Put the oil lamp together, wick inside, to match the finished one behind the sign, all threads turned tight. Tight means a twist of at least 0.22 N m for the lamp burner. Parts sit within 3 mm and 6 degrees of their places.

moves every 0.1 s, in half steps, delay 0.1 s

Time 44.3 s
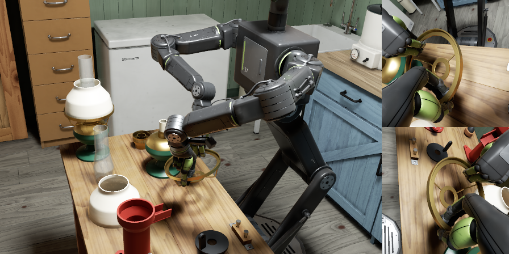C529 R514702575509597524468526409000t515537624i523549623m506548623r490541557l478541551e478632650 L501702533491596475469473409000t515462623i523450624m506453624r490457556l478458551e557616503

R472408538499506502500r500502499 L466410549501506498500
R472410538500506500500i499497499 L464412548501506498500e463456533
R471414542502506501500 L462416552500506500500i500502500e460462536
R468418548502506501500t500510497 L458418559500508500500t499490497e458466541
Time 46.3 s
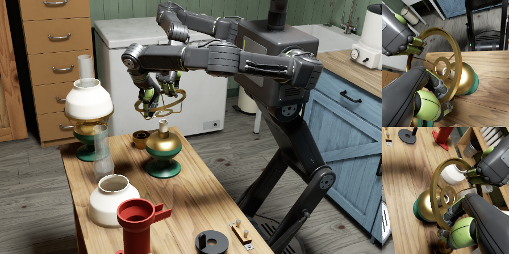C529 R489668620511597524456526414000t515537624i523549624m506548623r490543556l478542551e481615705 L469668580488597477457474414000t514462624i523450625m506454624r490457556l478458551e526604538

R510510485510500523500e485482456 L514508492510500523500
R510512487510500523500 L514510492510500523500
R506512490506500517500 L510510497508500518500
R505510493503500510500 L507508503505500510500
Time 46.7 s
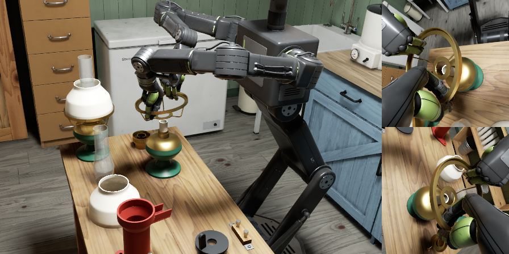C529 R490670618497596529453524415000t515537624i523549624m506548623r490543556l478542551e479612698 L470670579474595482461473412000t514462624i523450625m506454624r490457556l478458551e532603529

hold
L504500506502502501500
hold
hold
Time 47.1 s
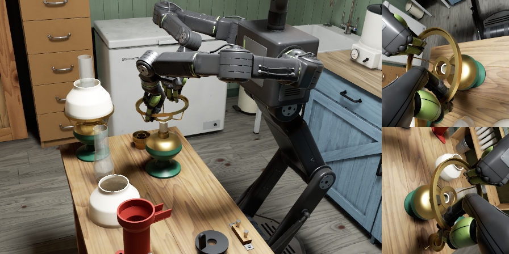C529 R490672618493595530452523416000t515537624i523549624m506548623r490543556l478542551e478612695 L470671579470594484462473412000t514462624i523450625m506454624r490457556l478458551e533603527

R500512494t499511496 L503512503
R500526494 L504526501
R500538496 L503540503
R500542496 L505544504
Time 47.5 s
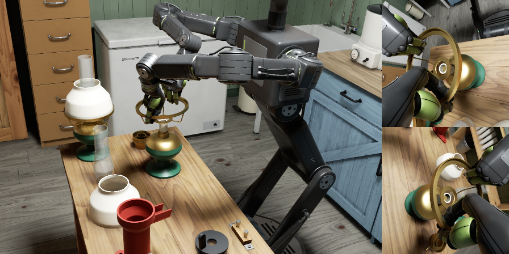C529 R490675618493595531452523416000t514537624i523549624m506548623r490543556l478542551e478614695 L470674578470594485462473412000t514462624i523450625m506454624r490457556l478458551e533605526

R501540496 L505542504
R501534496 L505532504
R501518496 L505518504t498488495
L505506504
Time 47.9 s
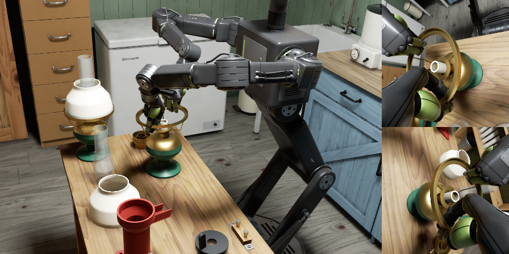C529 R490683618493595531452524416000t514537624i523548624m506548623r490543556l478542551e477619694 L470683578470594485462473412000t514462624i523451625m506454624r490457556l478458551e532609526

Lt498488496
Li500501500
R499498497
R499502497 L504504506
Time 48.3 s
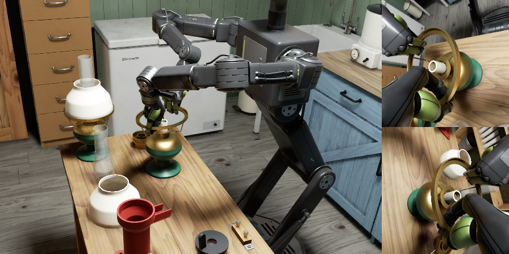C529 R490684618493595530452523416000t514537624i523548624m506548623r490543556l478542551e477620694 L470684578470594485462473412000t514462624i523451625m506454624r490457556l478458551e532610526

R498508499 L503508508
R501510498 L504512506
R501512498i500499500 L504512506
R501512496 L505512504
